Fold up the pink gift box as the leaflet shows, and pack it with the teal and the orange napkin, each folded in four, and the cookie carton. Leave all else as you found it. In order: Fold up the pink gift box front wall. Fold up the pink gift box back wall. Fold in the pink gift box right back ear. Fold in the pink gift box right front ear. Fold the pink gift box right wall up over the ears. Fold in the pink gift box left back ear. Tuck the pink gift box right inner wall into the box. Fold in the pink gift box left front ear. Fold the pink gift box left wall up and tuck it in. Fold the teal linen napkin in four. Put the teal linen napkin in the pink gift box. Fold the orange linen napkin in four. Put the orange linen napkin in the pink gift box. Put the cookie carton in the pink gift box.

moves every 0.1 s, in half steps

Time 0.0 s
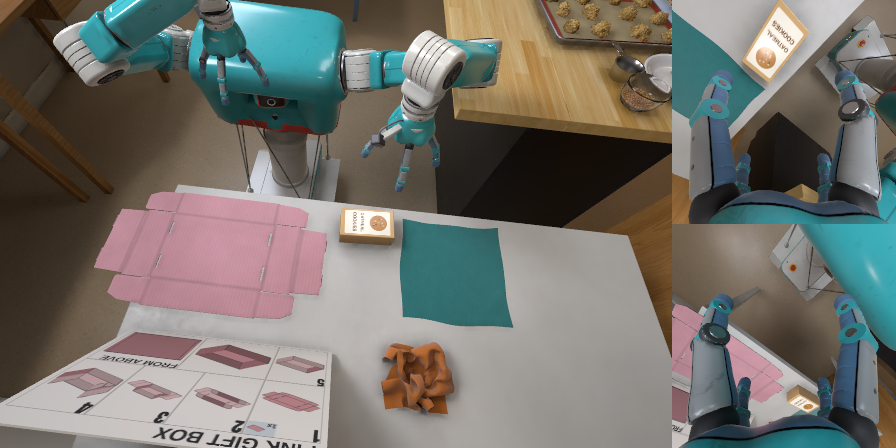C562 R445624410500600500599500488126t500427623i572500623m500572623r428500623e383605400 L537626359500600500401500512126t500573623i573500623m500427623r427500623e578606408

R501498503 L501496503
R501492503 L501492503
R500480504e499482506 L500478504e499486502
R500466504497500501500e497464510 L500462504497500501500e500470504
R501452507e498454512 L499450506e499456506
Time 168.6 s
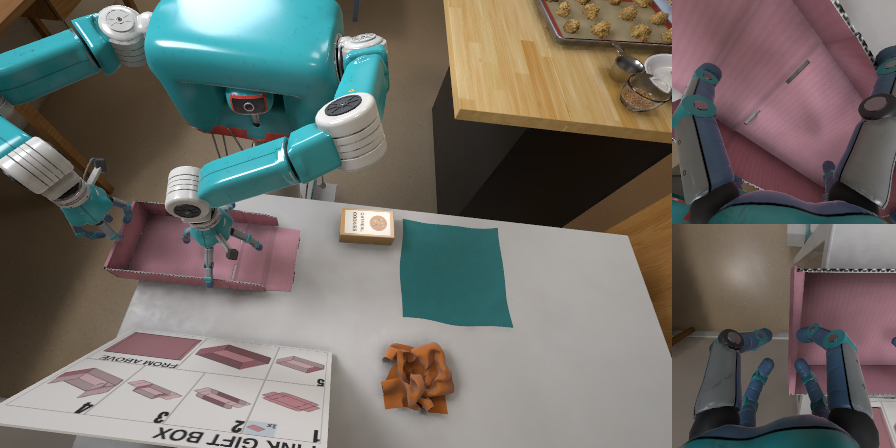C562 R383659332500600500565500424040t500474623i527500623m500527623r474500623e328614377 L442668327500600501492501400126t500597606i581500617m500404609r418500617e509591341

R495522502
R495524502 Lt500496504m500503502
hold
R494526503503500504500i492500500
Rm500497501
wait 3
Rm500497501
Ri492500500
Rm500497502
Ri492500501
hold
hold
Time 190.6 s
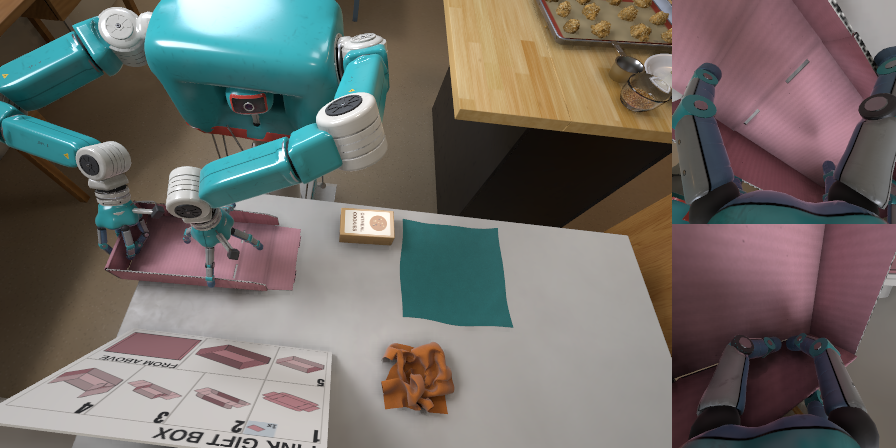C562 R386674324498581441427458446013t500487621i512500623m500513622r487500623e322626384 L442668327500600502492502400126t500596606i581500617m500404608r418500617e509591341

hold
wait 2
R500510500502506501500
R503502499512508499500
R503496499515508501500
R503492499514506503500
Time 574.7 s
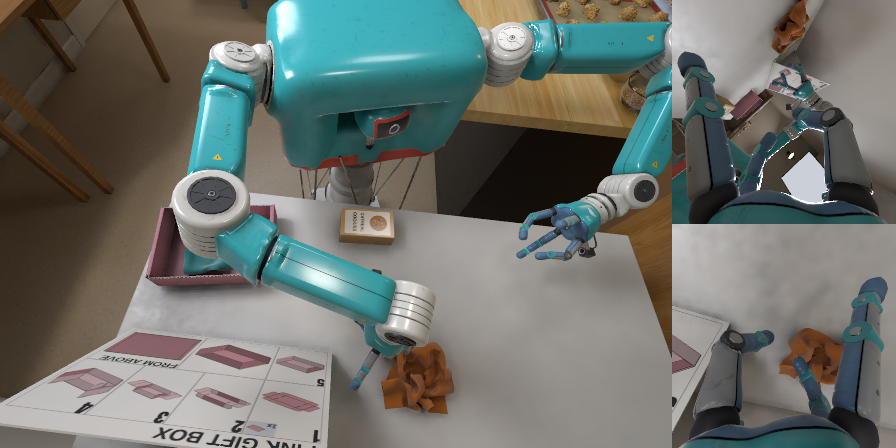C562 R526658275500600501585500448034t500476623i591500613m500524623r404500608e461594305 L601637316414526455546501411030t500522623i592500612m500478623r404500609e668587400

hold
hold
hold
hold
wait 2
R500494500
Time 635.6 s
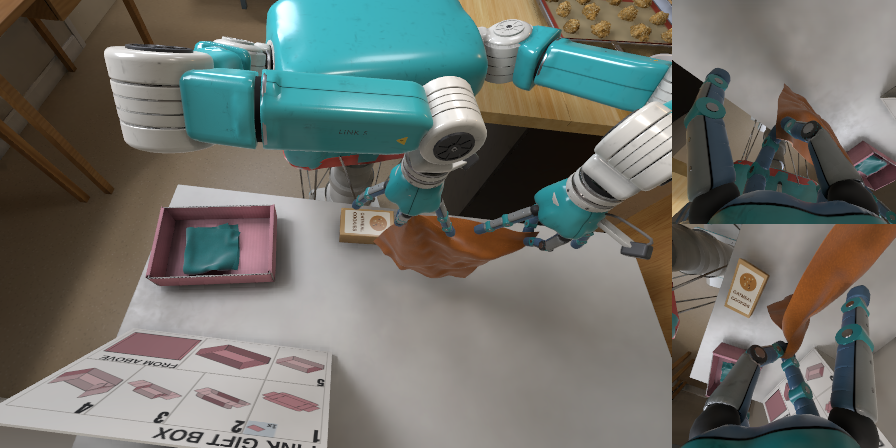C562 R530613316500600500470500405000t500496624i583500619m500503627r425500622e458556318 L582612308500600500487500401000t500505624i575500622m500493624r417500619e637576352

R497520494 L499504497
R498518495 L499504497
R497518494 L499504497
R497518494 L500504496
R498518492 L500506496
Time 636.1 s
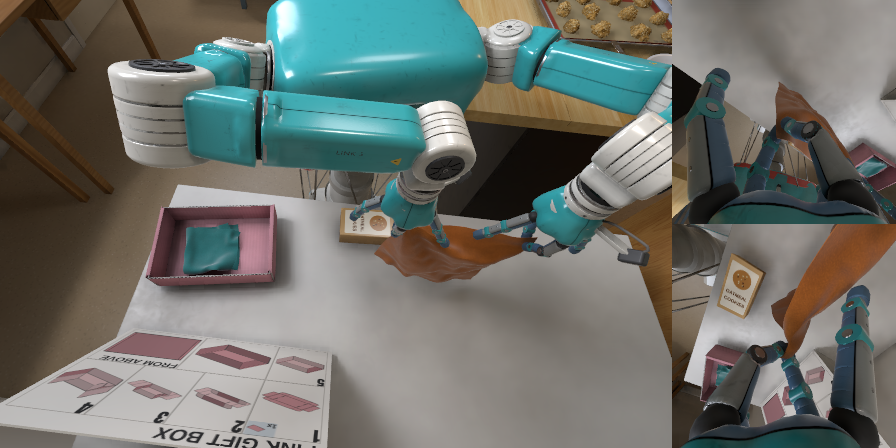C562 R529619314500600500470500405000t500496624i583500619m500503627r425500622e458559316 L582614306500600500487500401000t500505624i575500622m500493624r417500619e637577351

R498516492 L498506495
R499516490 L499506493
R499516490e498502499 L499508493
R497514489e496504498 L499508493
R497512489498500499500 L499508493
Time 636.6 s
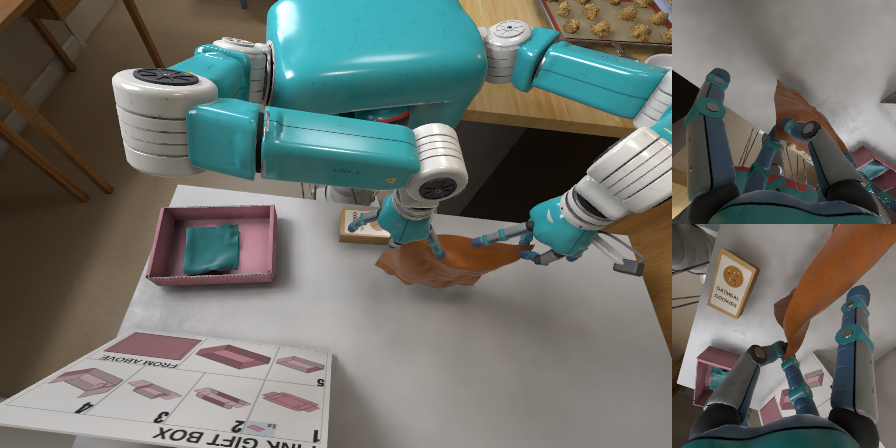C562 R529624311500600500470500405000t500496624i583500619m500503627r425500622e458561315 L582616304500600500487500401000t500504624i575500622m500493624r417500619e636579350

R498512487 L499510490
R498514487 L499510490
R498514487 L499510488
R497514485 L498510487
R498514483 L498512487
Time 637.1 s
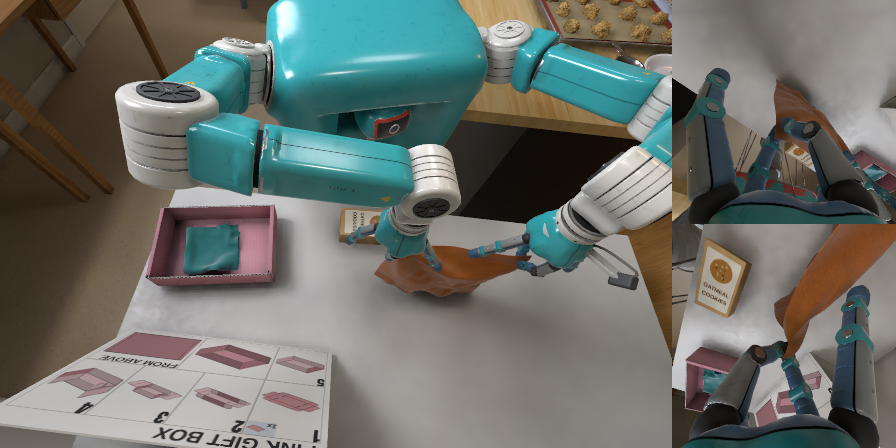C562 R528629306500600500470500405000t500496624i583500619m500503627r425500622e457564313 L582620301500600500487500401000t500504624i575500622m500493624r417500619e635581348

R498514483 L498514487
R497514485 L499514486
R497514485 L497514485
R498514483 L497514485
R498516483 L498516483
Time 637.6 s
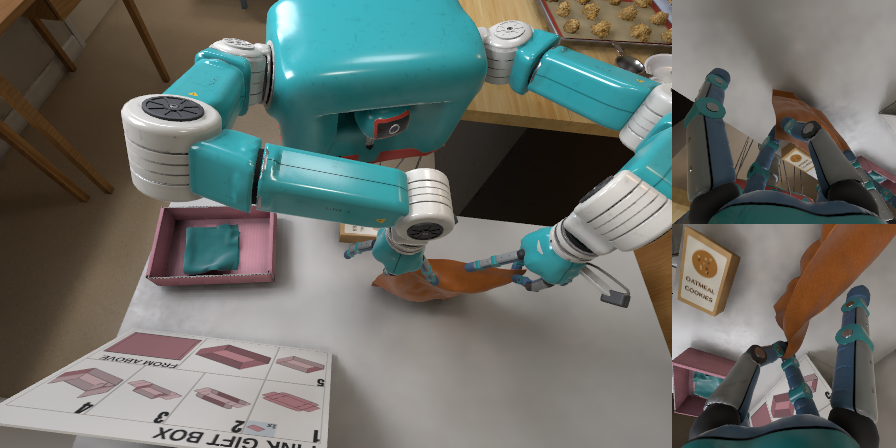C562 R527633301500600500470500405000t500496624i583500619m500503627r425500622e457568312 L581625296500600500487500401000t500504624i575500622m500493624r417500619e633583346

R497516485 L498516483
R496516482 L496516482
R496516482 L497516480
R496518482 L497518480
R499516481 L496518482
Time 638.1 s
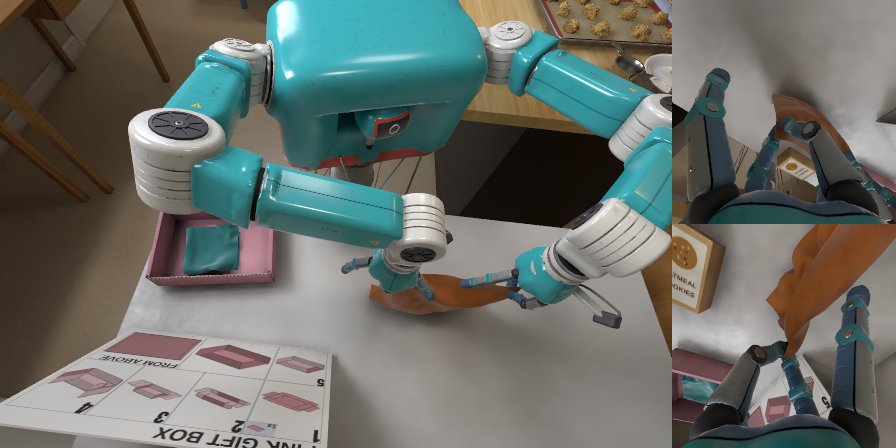C562 R527638297500600500470500405000t500496624i583500619m500503627r425500622e457572310 L581630291500600500487500401000t500504624i575500622m500493624r417500619e630587343

R499516481 L496518482
R496516482 L497518480e488502493
R496516482 L497518480e488504493
R496516482 L497516480
R495518479 L497520480
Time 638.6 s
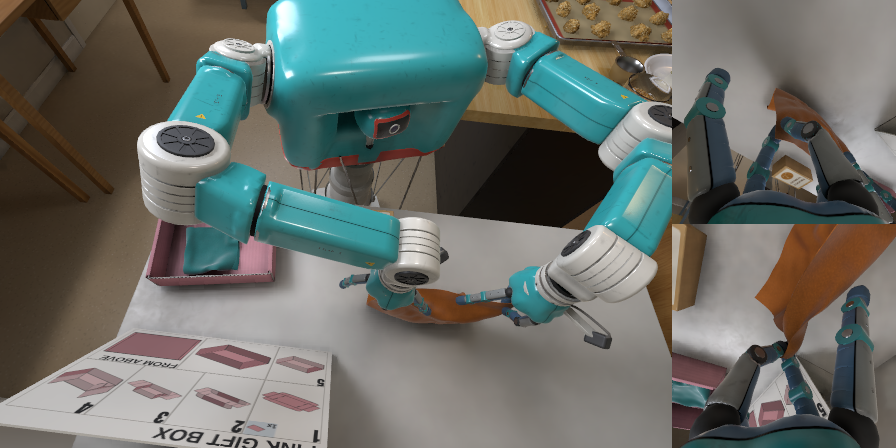C562 R526644290500600500470500405000t500496624i583500619m500503627r425500622e458575309 L580636285500600500487500401000t500504624i575500622m500493624r417500619e626589341

R495516479 L497518480
R497516480 L496518482
R497516480 L499518481
R498516483 L499518481
R499508490 L497510489
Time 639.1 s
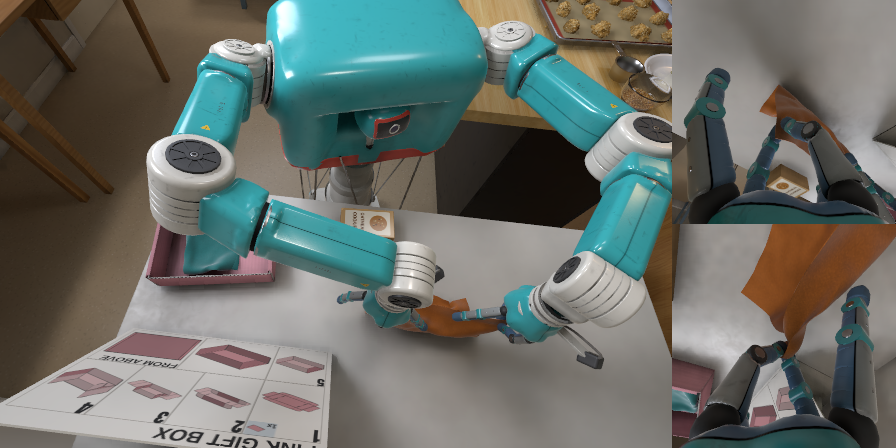C562 R525649285500600500470500405000t500496624i583500619m500503627r425500622e459580308 L579642279500600500487500401000t500504624i575500622m500493624r417500619e622592339

R499500497
L499496502
hold
hold
hold
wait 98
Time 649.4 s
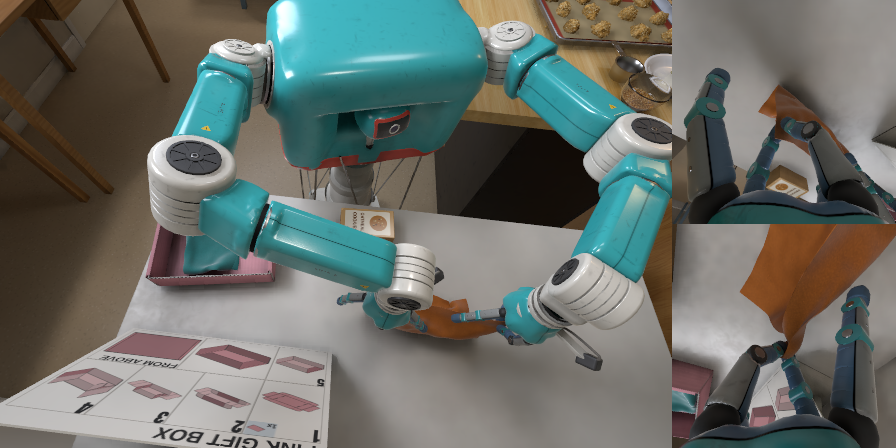C562 R525649285500600500470500405000t500496624i583500619m500503627r425500622e459580307 L579642279500600500487500401000t500504624i575500622m500493624r417500619e621592338

R497504494504500500500e503504499 L499506493498500499500
R495512484510500499500e506514497 L498514483
R496516482511500497500 L498518478498500499500
R496514482510500499500 L499518481496502500500
R496510486512498499500 L499514486495500502500
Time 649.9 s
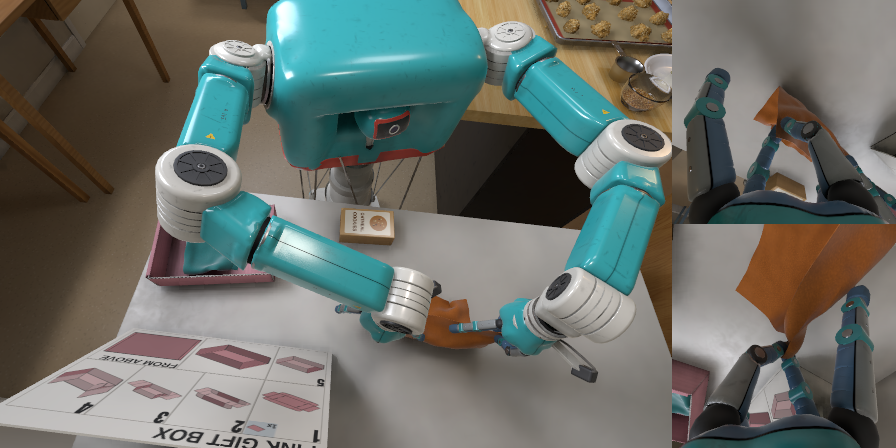C562 R524652281501600507469508405000t500496624i583500619m500504627r425500622e460584307 L578646275500600498487498401000t500504624i575500622m500493624r417500619e618595337

R499510490513498498500 L499514488495500502500
R498508492513500498500 L498512492493500501500
R497506496513500498500 L499510497493500501500
R501504503513500498500 L501506503490500501500
R500502504514498499500 L502504505488500501500
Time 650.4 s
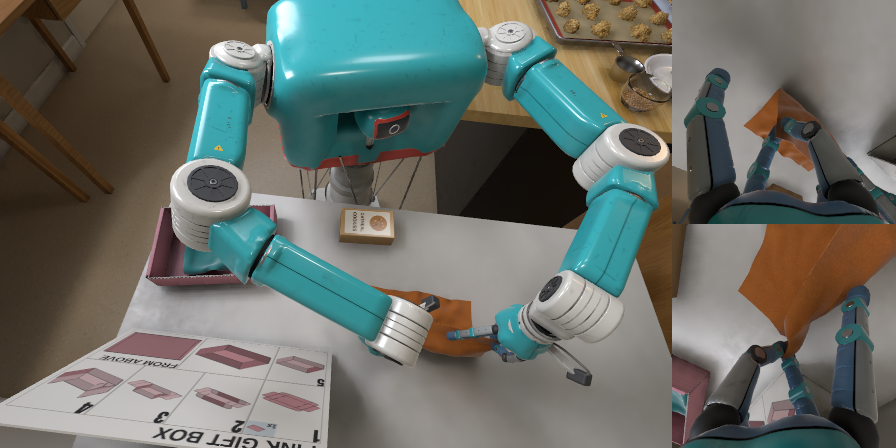C562 R524655279503598520470520407000t500496624i583500619m500504627r425500622e462589306 L578650273499600492487492401000t500504624i575500622m500493624r417500619e620597337

R499500506515498497500 L502502508488500501500
R501498512517498498500 L502502513488500501500
R501498514517498498500 L502500517487500502500
R502498517515500497500 L501500519487500502500
R500500516515500497500 L501500519487500502500
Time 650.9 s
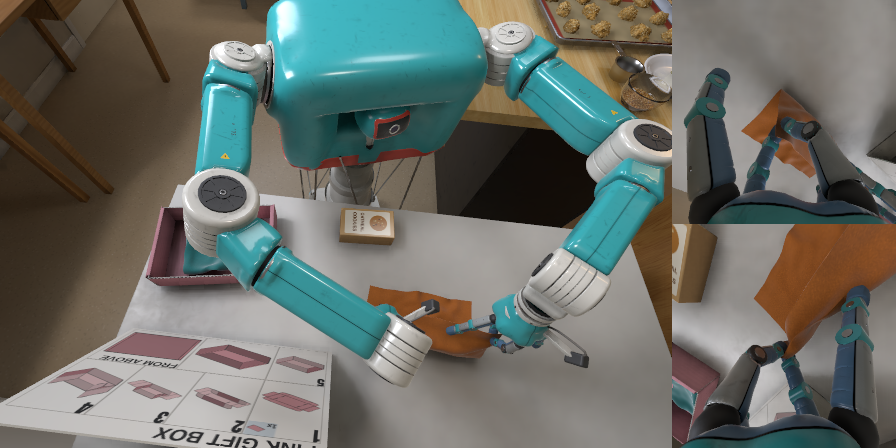C562 R524655282504594533472533410000t500496624i583500619m500504627r425500622e464593305 L579651275498598482487482403000t500505624i575500622m500493624r417500619e628597341

R500502516515498497500 L502502522486500501500
R501504519515498497500 L504504522486500501500e533494520
R503504520514498499500 L504504522487500502500e529498518
R501504519514500499500 L502504522487500502500e527506517
R503506520514500499500 L501508523487500502500e528504520
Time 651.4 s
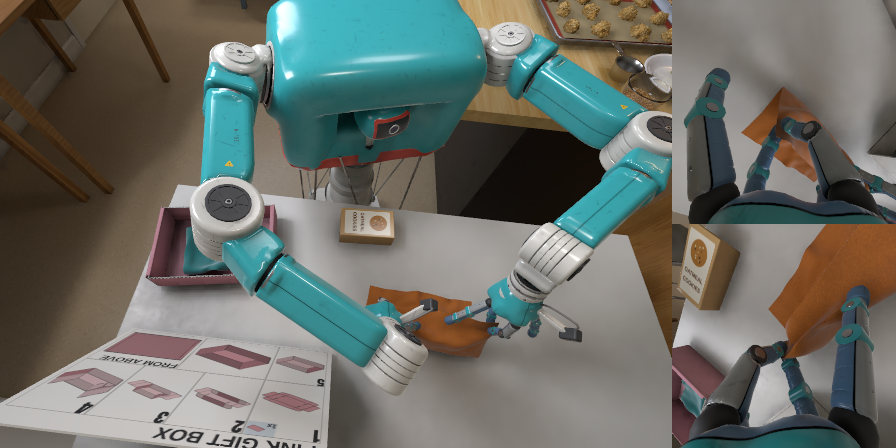C562 R525657287506588547474547416000t500496624i583500619m500504627r425500622e465598305 L580652280496595468488468406000t500504624i575500622m500493625r417500619e636598346

R503506520513500498500 L503508524487500502500e525504518
R503506520513498498500 L501508523487502502500
R500512521513498498500 L502514522488502501500
R502510517511498497500 L505514521490500501500
R501510519511500497500 L501516523490500501500
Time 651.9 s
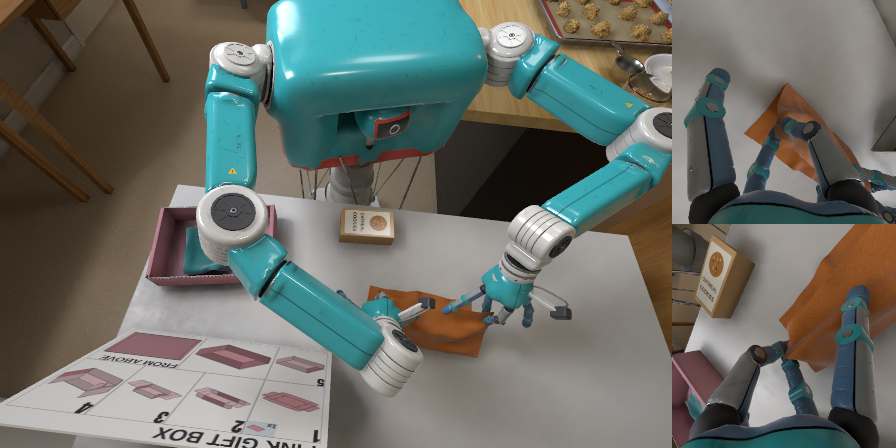C562 R526660292507582557477557422000t500496624i583500619m500504627r425500622e466602305 L580656286495590458488457410000t500504624i575500622m500493625r417500619e642600351

R501510519511500497500 L501516523490500501500
R501512519510498499500 L502516522490500501500
R502512517508498498500 L503514520490500501500
R502506513505500498500 L502508513
hold
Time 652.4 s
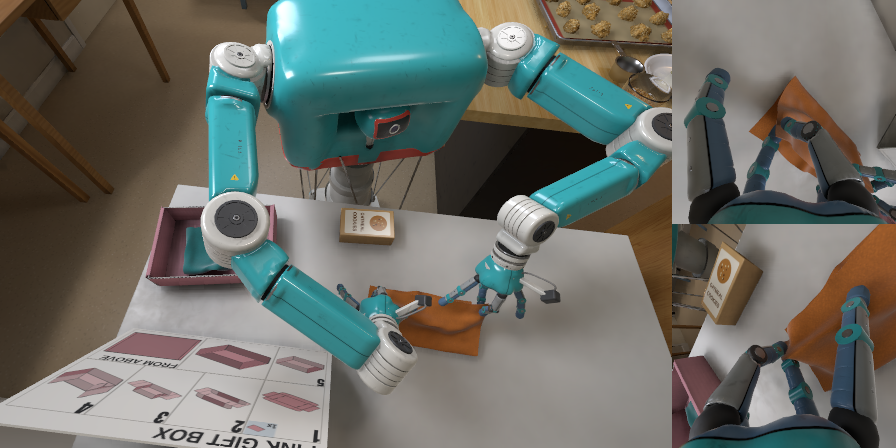C562 R526663296508577564478564426000t500496624i583500619m500504627r425500622e466607305 L581660290494587450489450414000t500504624i575500622m500493625r417500619e646603354

hold
hold
hold
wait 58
R499498502 L500498504
R499502506 L500504509497500501500
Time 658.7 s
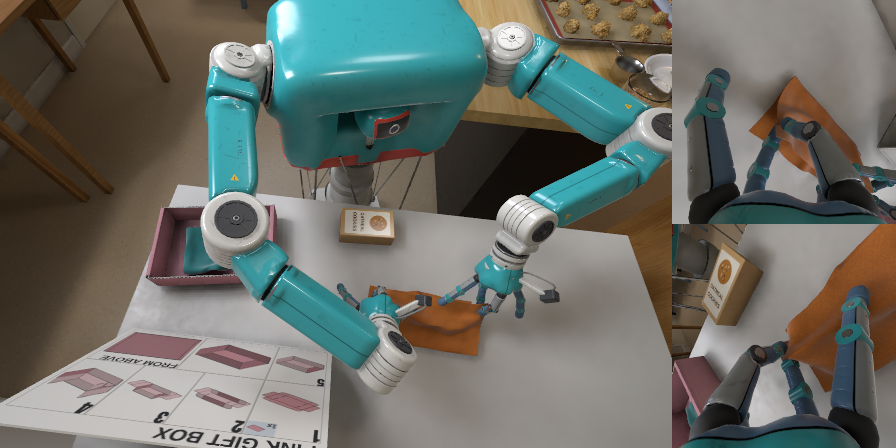C562 R526663296509576564478564426000t500496624i583500619m500504627r425500622e466607305 L581660291494587450489450414000t500504624i575500622m500493625r417500619e646603354

R499508511502500501500 L501510512
R500510513503500499500 L502514513497500501500
R500510516503500499500 L502514513
R500510513503500499500e497500501 L500514513497500501500
R501510512503500499500e503502499 L501514512
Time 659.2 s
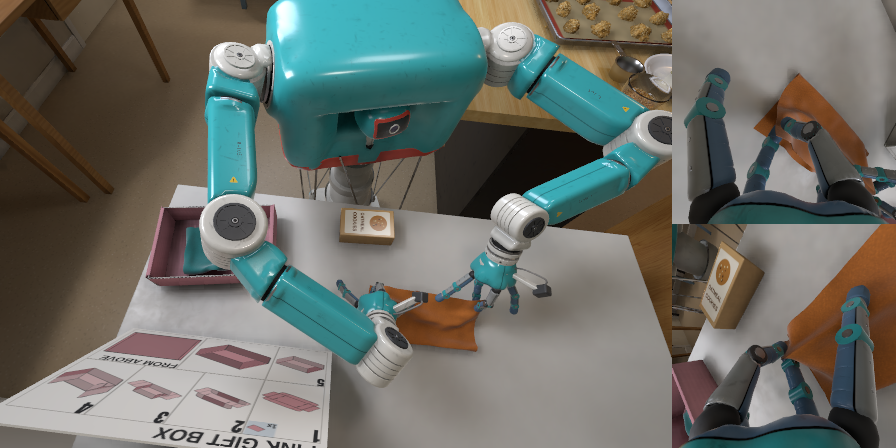C562 R526666300509575566478566428000t500496624i583500619m500504627r425500622e465608305 L581665294493585448489448415000t500504624i575500622m500493625r417500619e648606356

R501510512 L501516510498500499500
R501510512503500499500 L501516510498500499500
R500510509 L500514509497500501500
R500512509 L501514507497500501500
R500512509 L501516507
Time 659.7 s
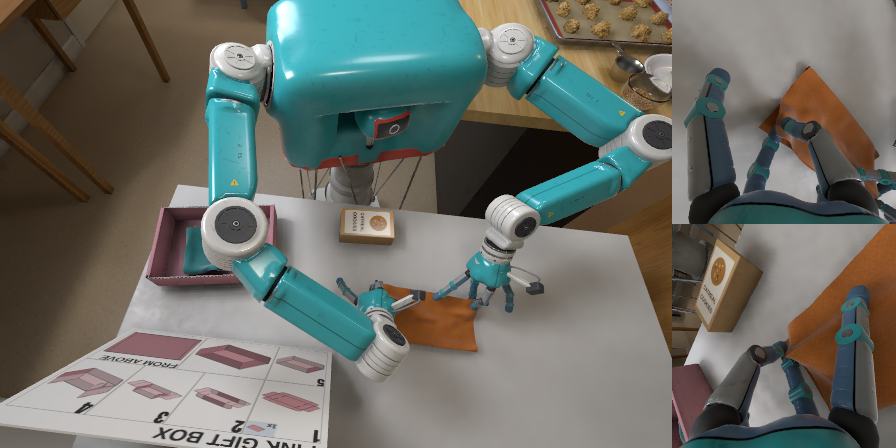C562 R526670302509574567478567429000t500496624i583500619m500504627r425500622e464610305 L582670296493584447489446416000t500504624i575500622m500493625r417500619e649609357

R500512509502500501500 L501516507498500499500
R500512509 L501516507
R499512506 L500514504
L500508504
R499500502
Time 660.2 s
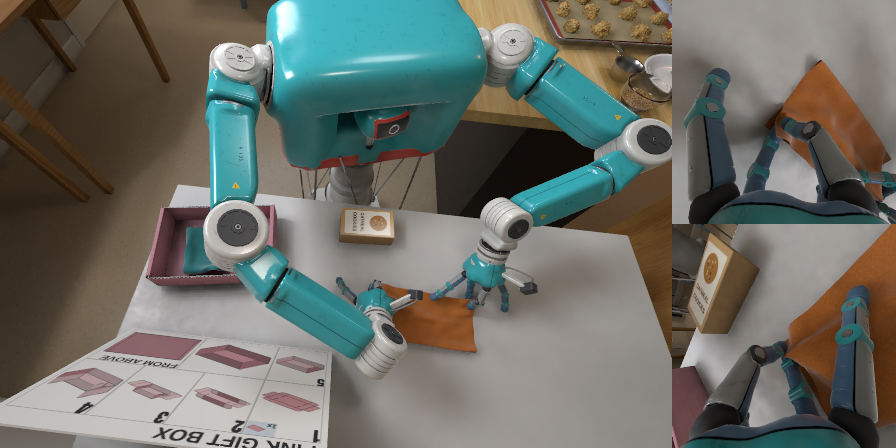C562 R526673303509573568478568430000t500496624i583500619m500504627r425500622e465612306 L582674297493584446489446417000t500504624i575500622m500493625r417500619e649612357

L499498502
hold
hold
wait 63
R501496503t500513492i504500497m500476486r498500499 L502496501t500487491i503500499m500521486r496500498
R500494504t500503496i507500495m500490493r490500494 L503494499t500496496i511500494m500509493r493500495
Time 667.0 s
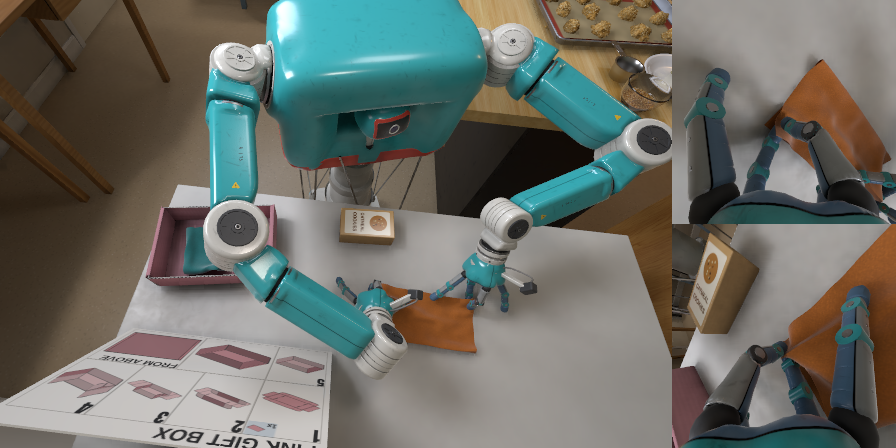C562 R526673303509573567478567429000t500496624i583500619m500504627r424500622e464612306 L582674297493584446489446417000t500504624i576500621m500493625r416500618e649612357

R501492507t500493499i511500492m500507498r485500491 Lt500506499i517500490m500497498r489500492
R500492509t500490500m500512498r486500492 L502494501t500509500i515500490m500493499
R498494508t500490501m500514497r489500493 L502494501t500510500i512500492m500492500r494500495
R494494506m500509497r492500494 L503494504t500506501i507500495m500494501r496500496
R491496504t500498500i503500497m500503499 L502496508t500502500i504500497m500498500
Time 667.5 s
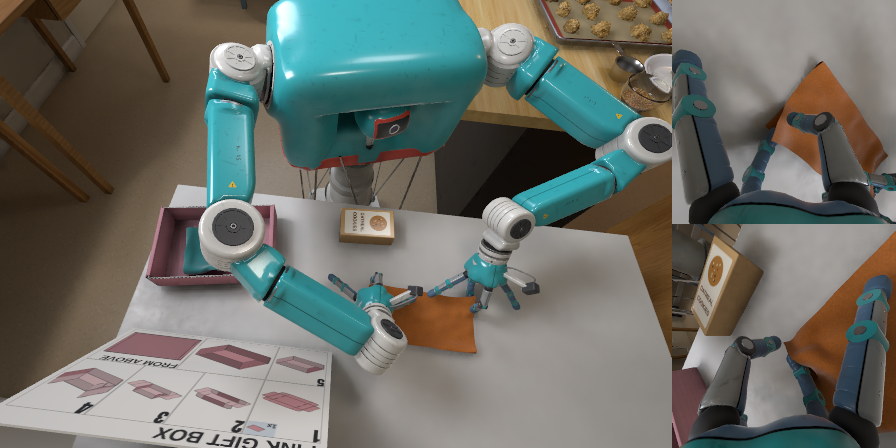C562 R526672305509573567478567429016t500486623i593500611m500515623r407500611e463611305 L582673296493584446489446417015t500514623i595500610m500486623r406500610e649611358

R490496501i503500497m500499500r497500497 L503498511
R489496503t500501500 L504498514t500499500
R486496504 L505498516
R485494503r497500497 L505496516
R485492503r497500497 L504494518
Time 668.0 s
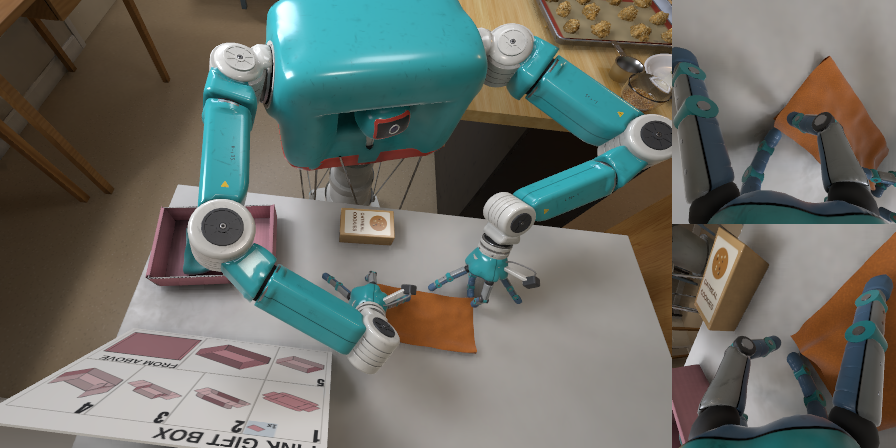C562 R522672305509573567478567429014t500486623i593500611m500514623r406500611e459611305 L584673300493584446489446417014t500514623i596500609m500486623r404500609e651611360

R484490505 L506492519
R485486503 L506490519
R489482503493500501500 L506488514
R494480503486500501500 L504488509
R496480503483500502500 L505488507
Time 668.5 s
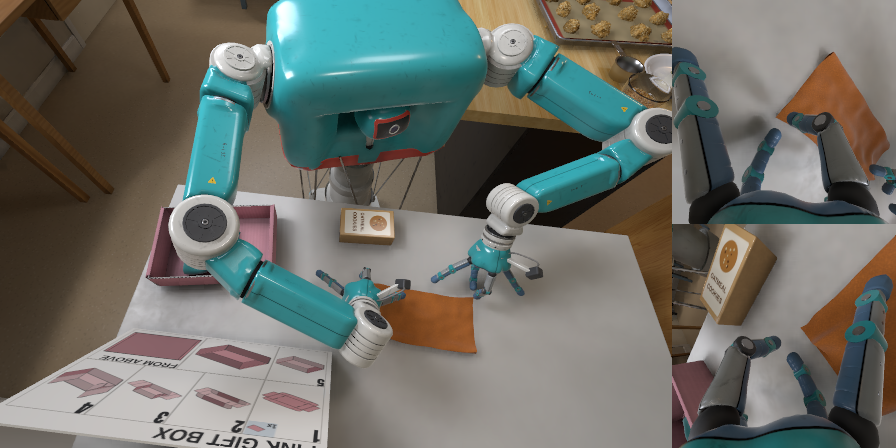C562 R519668306508577564478564426014t500486623i593500611m500514623r406500611e454607305 L585671304493584446489446417014t500514623i596500609m500486623r404500608e653610362

R497480501481498501500 L504488509
R499480502481492497500 L505488507
R500480500483486493500 L503490506
R500488500489488494500 L503492504
hold
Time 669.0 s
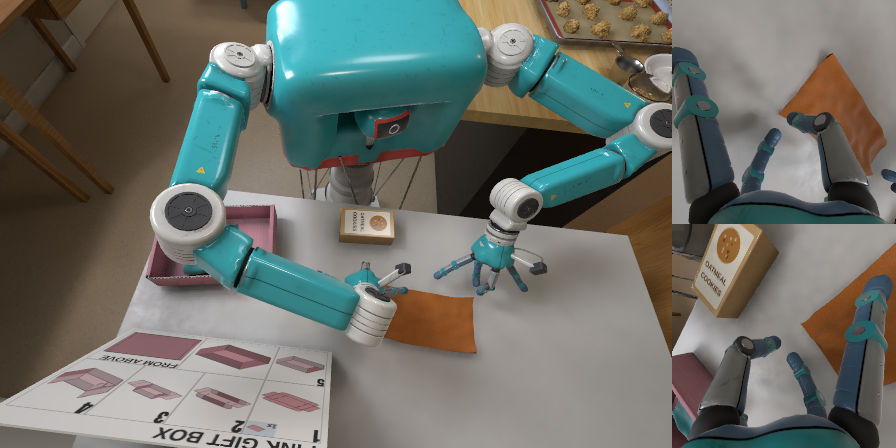C562 R519665305507585552485552416014t500486623i593500611m500514623r406500611e451601305 L586669305493584446489446417014t500514623i596500609m500486623r404500608e654608363

hold
L499498502
R499496502498498499500t500496500m500504500e500494500
R502490501491490495500t500488500m500512500e500486500 L502494505
R503484499484482491500e497480501 L505490507
R505482498481476490500 L508486506
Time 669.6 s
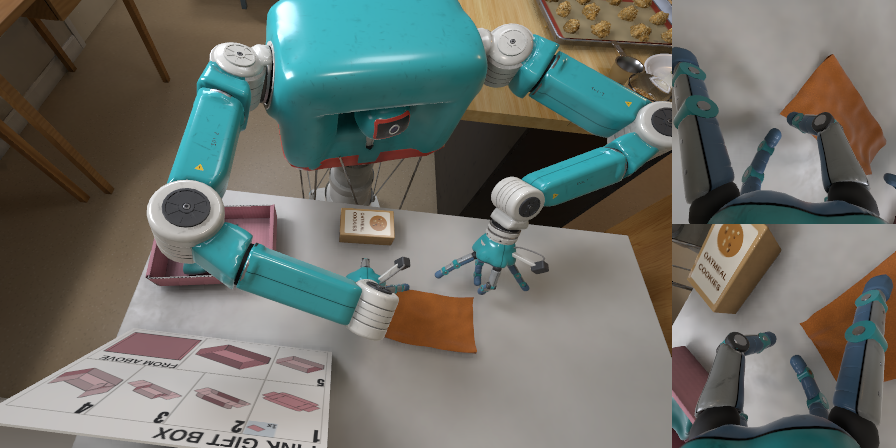C562 R519663305506588547493548412031t500477623i593500611m500522623r406500611e451599305 L587668305493584446489446417014t500514623i596500609m500486623r404500608e655607364

R508482498481474490500 L508486506
R512482495482476491500 L508486506
R513482493481476492500 L509486505
R514484494480474494500 L511484506
R517486493480474494500 L512484507
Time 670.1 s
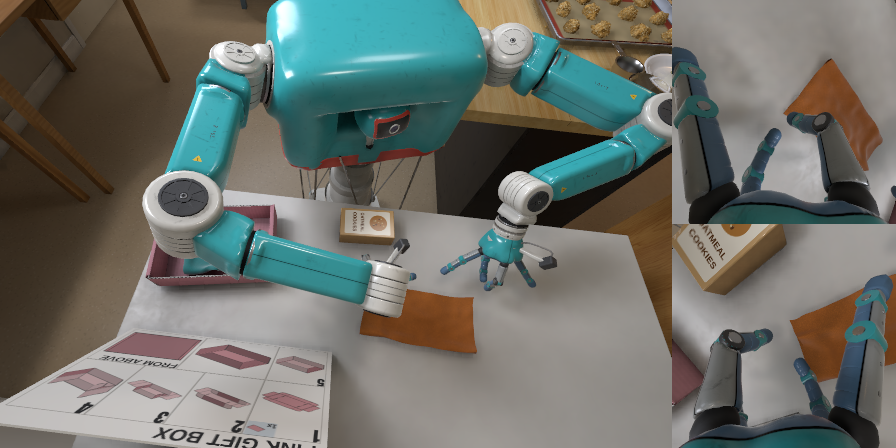C562 R522660303504595532519531407038t500474623i593500611m500526623r406500611e453594305 L589665307493584446489446417014t500514623i596500609m500486623r404500608e657604367

R521488491480474494500 L513484505
R521488491482474495500 L512482504
R523488492481474497500 L514480503
R524490490481474497500 L516480504
R524492490480472499500 L516480504
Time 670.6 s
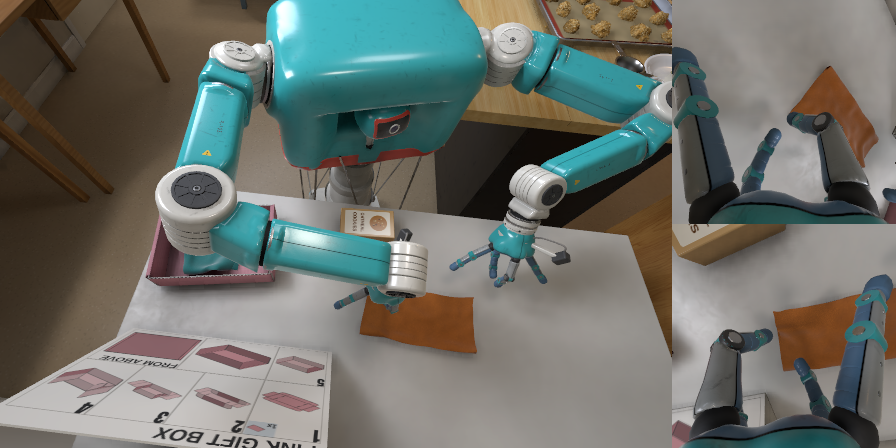C562 R528657300502598517540515410038t500474623i593500611m500526623r406500611e458591305 L593661307493584446489446417014t500514623i596500609m500486623r404500608e659601370

R524494490482472499500e529486502 L516480504
R525494491482474499500 L517480502
R525494491482474499500 L519478503
R525498491488472501500 L519478503
R526498489493472501500 L520478501
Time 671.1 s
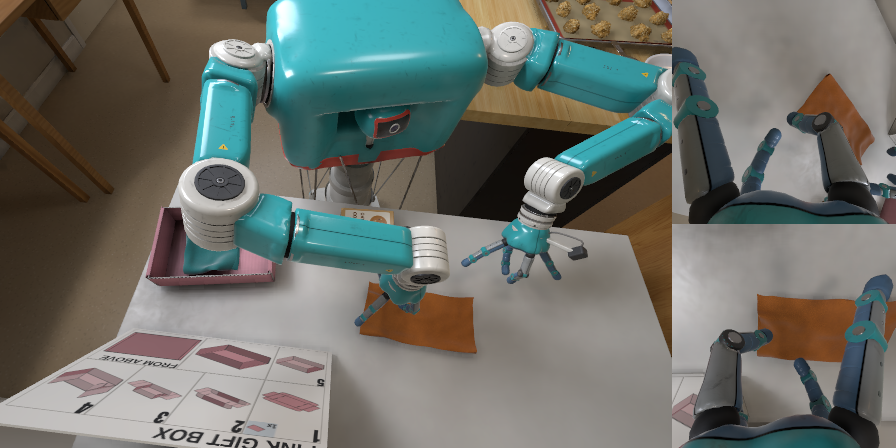C562 R535657296500600501564501423038t500474623i593500611m500526623r406500611e466589306 L598656308493584446489446417014t500514623i596500609m500486623r404500608e662597375

R526498489496474500500 L520476501
R526500489498474499500 L520476501
R525500491500472500500 L520476501
R524502490500472500500 L520478501
R522504493500476500500 L512484502
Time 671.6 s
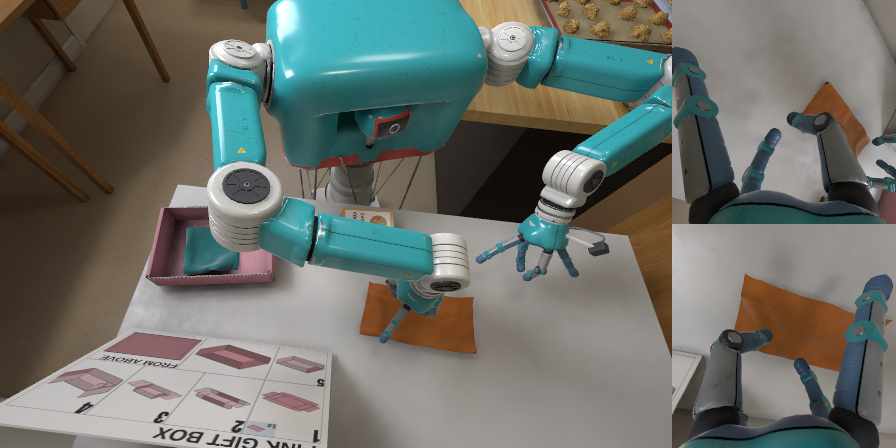C562 R542658293500600500582500442038t500474623i593500611m500526623r406500611e473592307 L603651308493584446489446417014t500514623i596500609m500486623r404500608e664592380

R520508497500478500500
R518512496500478500500
R518512496500478500500
R517510498498478499500
R519510499498478499500
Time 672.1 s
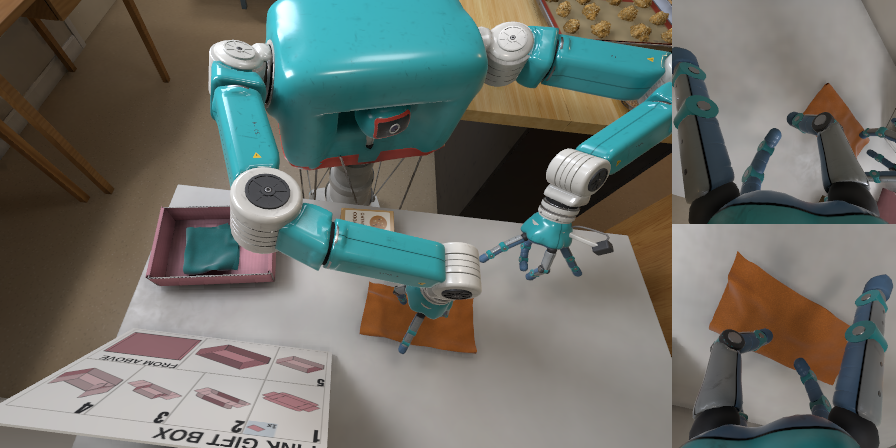C562 R547662291500600500592500460038t500474623i593500611m500526623r406500611e478596308 L604650308493584446489446417014t500514623i596500609m500486623r404500608e664592381

R518512496500478500500
R517514498500478500500
R513512498500482500500
R509512500500488500500
R506514501498490499500e512504502
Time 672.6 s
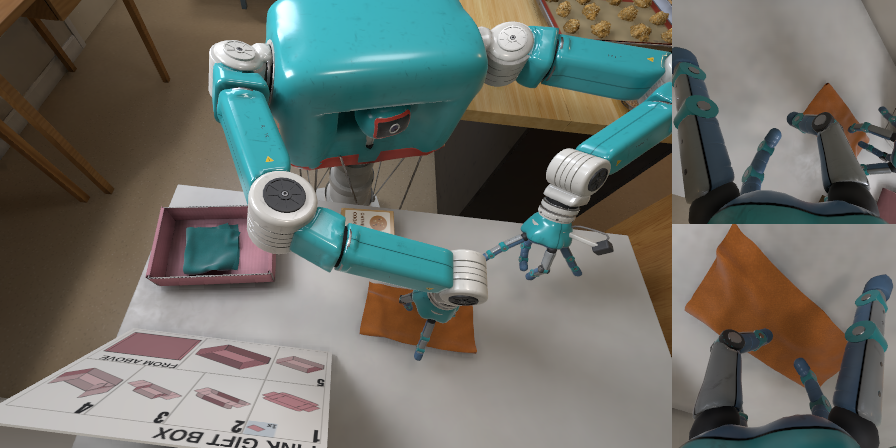C562 R551665290500600500597500476038t500474623i593500611m500526623r406500611e483599309 L604650308493584446489446417014t500514623i596500609m500486623r404500608e664592381

R505516503498490499500
R504514500500490500500
R504514500500490500500
R502508501
R501500503500498500500
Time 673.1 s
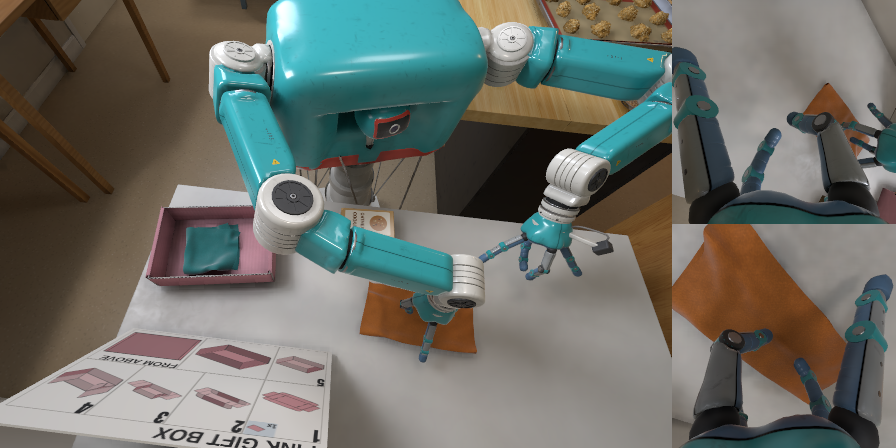C562 R553671290500600500599500485038t500474623i593500611m500526623r406500611e485601310 L604650308493584446489446417014t500514623i596500609m500486623r404500608e664592381

hold
hold
R500502500
R498506499
R496508498500502500500
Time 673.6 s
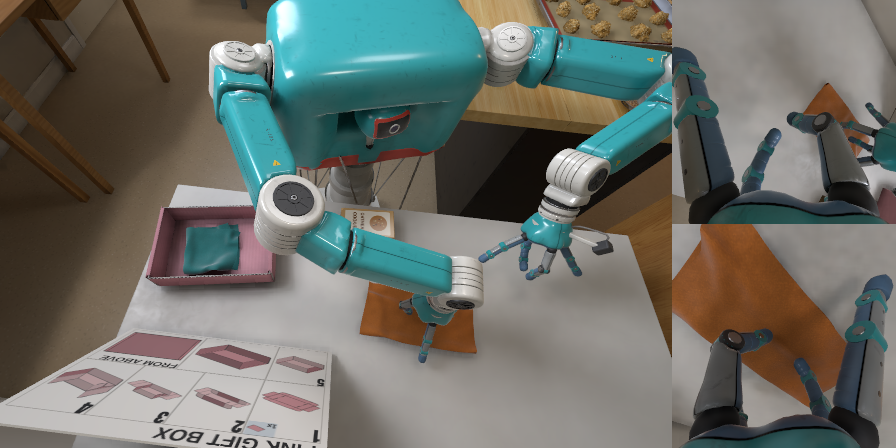C562 R553672290500600500599500485038t500474623i593500611m500526623r406500611e485602310 L604650308493584446489446417014t500514623i596500609m500486623r404500608e664592381

R496508498
R498506499
R499506502
R499506502
R499504502
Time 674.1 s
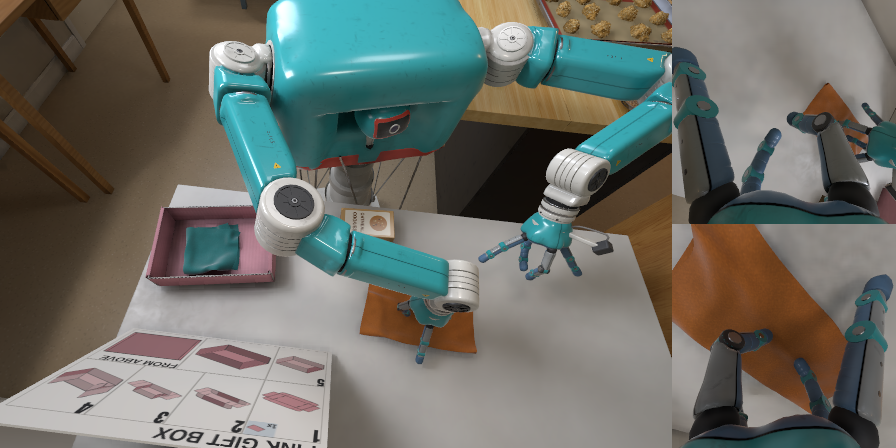C562 R552674290500600500599500484038t500474623i593500611m500526623r406500611e485604310 L604650308493584446489446417014t500514623i596500609m500486623r404500608e664592381

R500500500
hold
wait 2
R501500503
R499504502
R499504502
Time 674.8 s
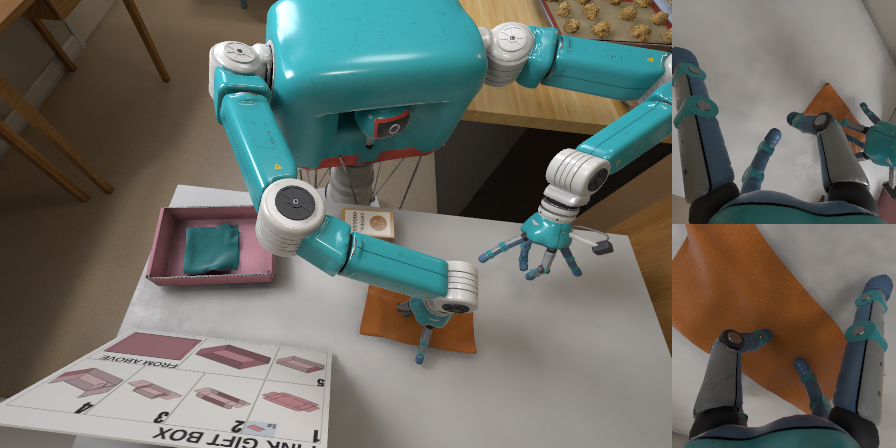C562 R552676290500600500599500485038t500474623i593500611m500526623r406500611e485605310 L604650308493584446489446417014t500514623i596500609m500486623r404500608e664592381

R499504502
R499506502
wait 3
R499504502
hold
hold
Rt500504500m500496500r497500498
hold
Rt500505500m500496500
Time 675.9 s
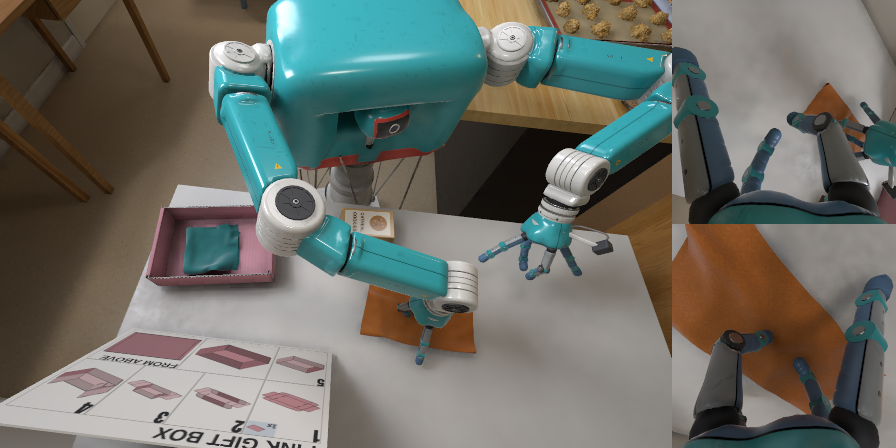C562 R552676290500600500599500484033t500477623i593500611m500524623r405500610e486605310 L604650308493584446489446417014t500514623i596500609m500486623r404500608e664592381

Rt500504500m500496500
R499506502t500504500m500496500
Rt500504500m500496500
R499504502t500503501m500496501
Rt500503501
